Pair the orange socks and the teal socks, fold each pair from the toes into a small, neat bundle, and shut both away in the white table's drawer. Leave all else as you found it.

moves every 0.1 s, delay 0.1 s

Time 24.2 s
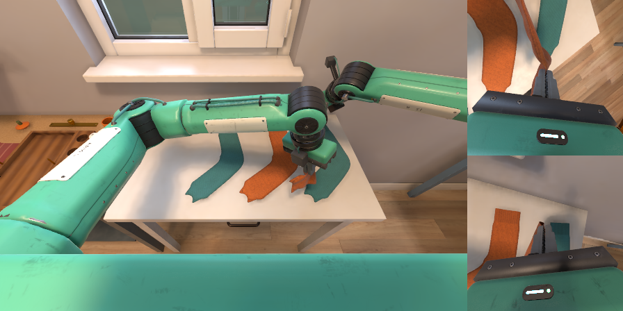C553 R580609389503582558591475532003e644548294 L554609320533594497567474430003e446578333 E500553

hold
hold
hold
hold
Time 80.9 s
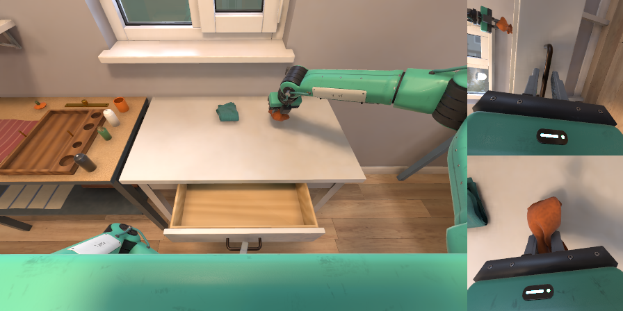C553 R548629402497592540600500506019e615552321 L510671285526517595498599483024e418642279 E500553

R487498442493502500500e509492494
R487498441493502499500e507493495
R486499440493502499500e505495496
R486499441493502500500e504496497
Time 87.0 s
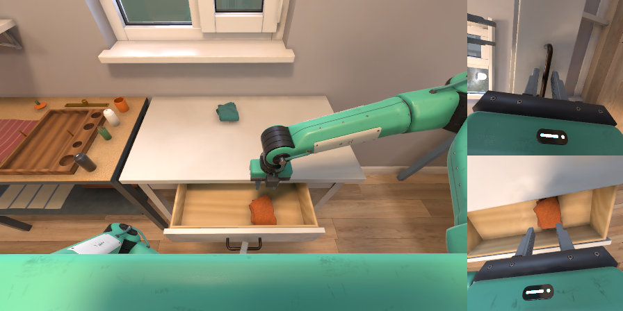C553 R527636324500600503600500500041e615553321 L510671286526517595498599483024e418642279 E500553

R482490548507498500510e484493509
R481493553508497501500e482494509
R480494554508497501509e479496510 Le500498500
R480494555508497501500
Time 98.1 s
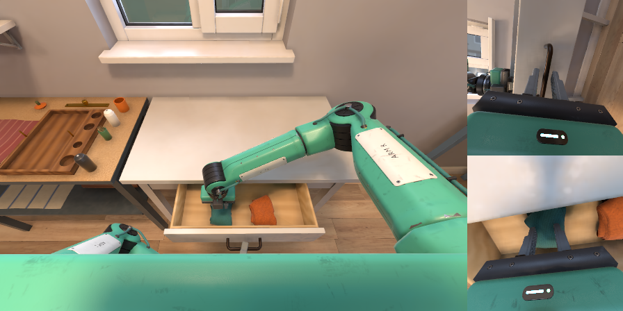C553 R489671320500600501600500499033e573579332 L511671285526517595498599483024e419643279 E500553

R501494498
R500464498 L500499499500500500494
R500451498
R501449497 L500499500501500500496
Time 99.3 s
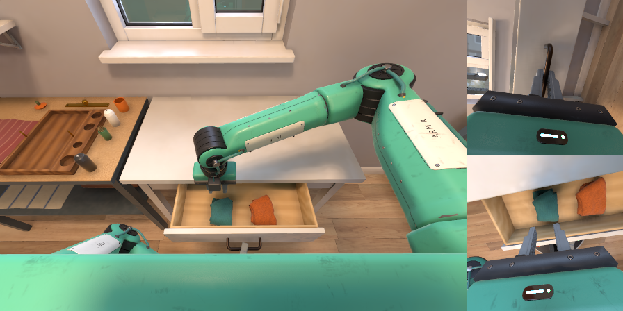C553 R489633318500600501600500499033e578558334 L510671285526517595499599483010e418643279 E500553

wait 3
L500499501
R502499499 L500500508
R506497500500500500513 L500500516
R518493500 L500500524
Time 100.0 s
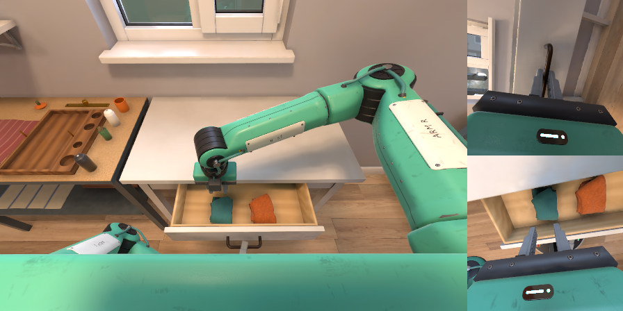C553 R490633318500600501600500499034e578558335 L511671288526517595499599483010e418642279 E500553

R530489500500500500516 L501500529
R537486500 L501500532
R539485500500500500513 L501500532
R540485500 L501500532
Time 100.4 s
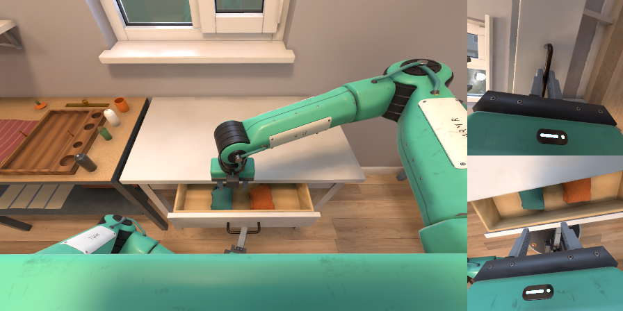C553 R503628318499600501600501499069e590555332 L511671300526517595499599483010e416639284 E500553

R540486500500500499513 L501500532
R540486499 L501500532
R540485499500500500513 L501500532
R540485500 L502500533500500501500
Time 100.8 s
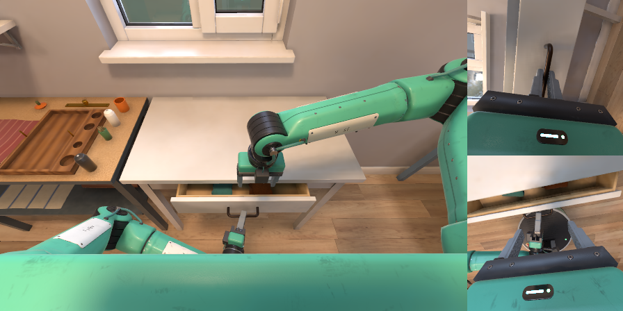C553 R521622318500600502600500499095e609550324 L511671315526517595499599483010e413635289 E500553

R538486500499500499512 L502500532
R534487500 L502500530
R529489500 L502500527
R520493499 L502500523
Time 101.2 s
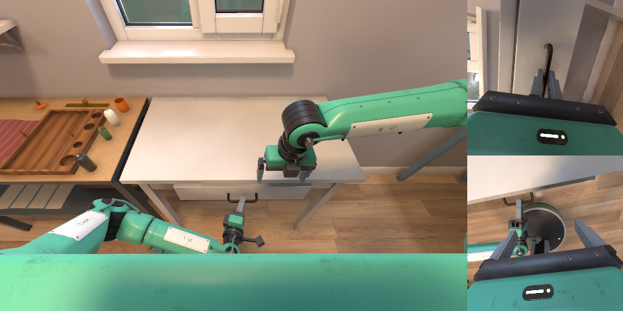C553 R537616318500600501600500499110e627547313 L510671329526517595499599483010e411631294 E500553

R511496499 L502500519501499501500
R504498500 L501499515
R501499500 L501499512500499500500
L501499510500499500500
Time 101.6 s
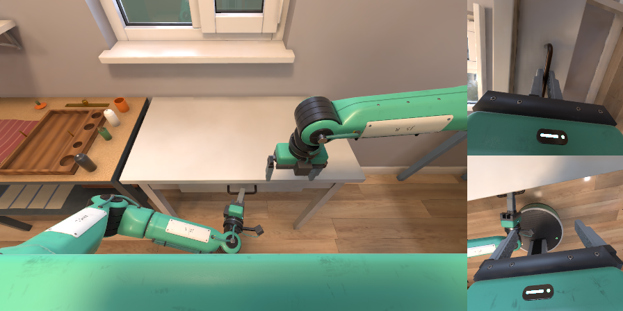C553 R541615318500600501600500499110e632546308 L510671336525516595499599484010e411630296 E500553

R500499499 L501499507
L501499505
L501499505
L501499505
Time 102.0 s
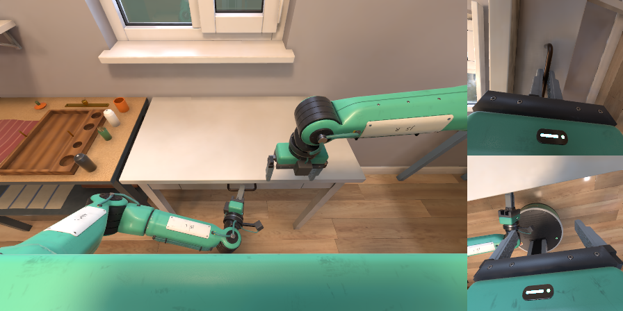C553 R541614318500600501600500499110e632546308 L510671340525516596499599484010e411629297 E500553

L501499504
hold
hold
L501499504500499500510
hold
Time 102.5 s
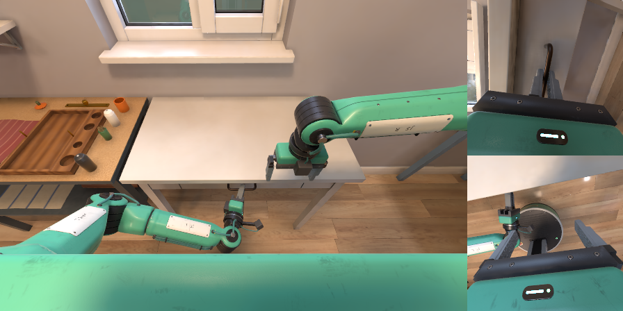C553 R541614318500600501600500499110e632546308 L510671340525516596499599483010e411629297 E500553

L500499504501500501529
L499500499
L498499497500500500500
L498499496
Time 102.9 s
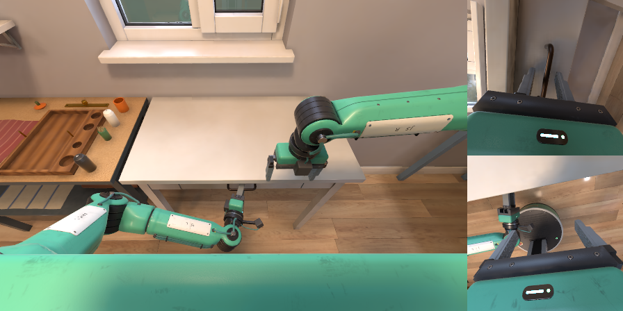C553 R541615318500600501600500499110e632546307 L510671341524516596498599484039e411629297 E500553

L498499495
L497498490
L495496483
L493495473e494504493
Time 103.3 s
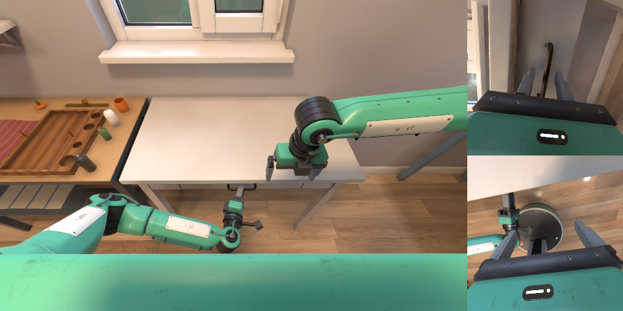C553 R541615318500600501600500499110e632546307 L509670339524516596498599484039e410629296 E500553

L492493465e493505491
L492492463e493506488
L492493465e494506487
L494496478e497504492
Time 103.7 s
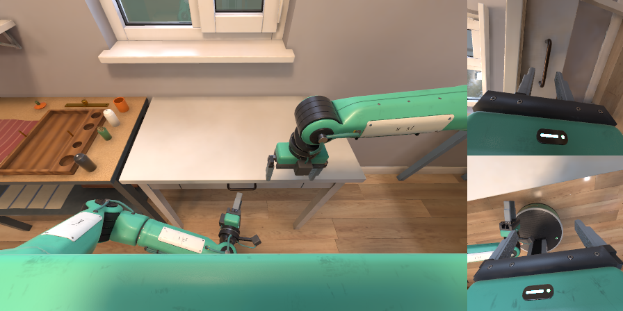C553 R541614318500600501600500499110e632546308 L506668325524516596498599483039e407631292 E500553

L498499492
hold
L500499500
hold
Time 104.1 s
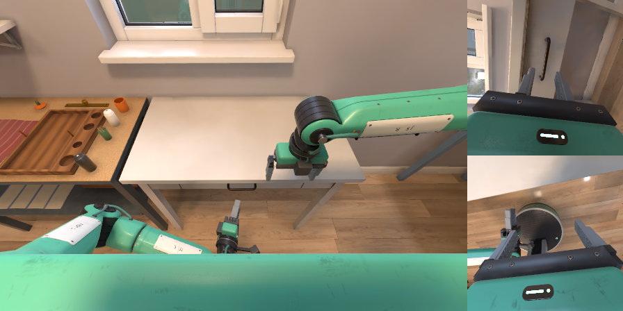C553 R541614318500600501600500499110e632546308 L505667320524516596498599484039e406632290 E500553

hold
hold
hold
hold
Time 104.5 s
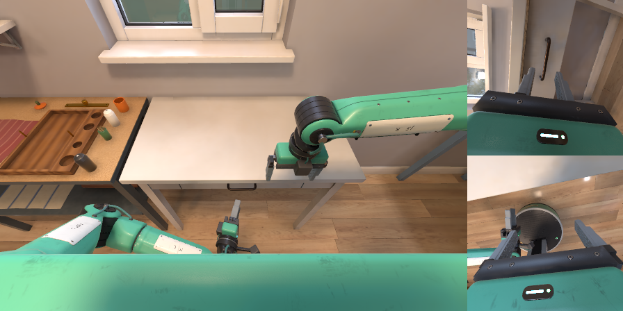C553 R541614318500600501600500499110e632546308 L505667320524516596498599484039e406632290 E500553

hold
hold
hold
hold
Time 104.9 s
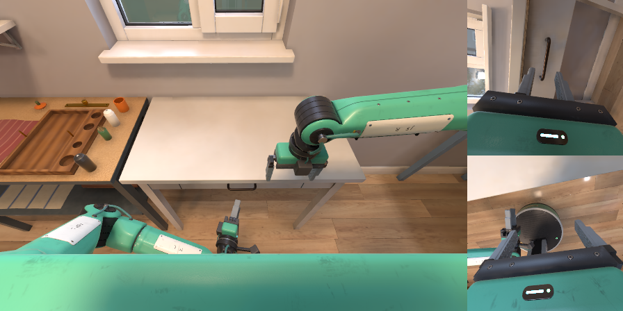C553 R541614318500600501600500499110e632546308 L505667320524516596498599484039e406632290 E500553

done
